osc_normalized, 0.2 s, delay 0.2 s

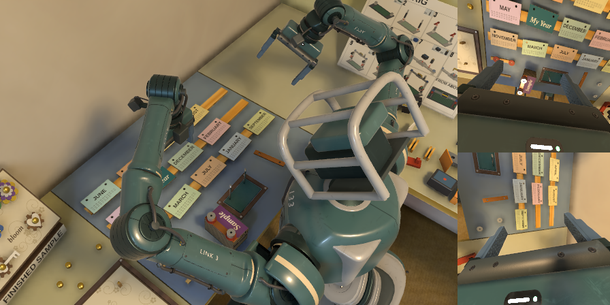R 369 -255 289, 38 31 -87, 87 20 45, 110. L 426 117 237, 0 0 -100, 0 -100 0, 110. Base. Camera -52 549 1055, 36 -50 -79, -79 -61 3

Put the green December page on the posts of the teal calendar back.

[0.025, 0.101, -0.091, -0.088, 0.150, -0.087, -1.00, 0.000, 0.000, 0.000, 0.000, 0.000, 0.000, -1.00, 0.000, 0.000, 0.000]
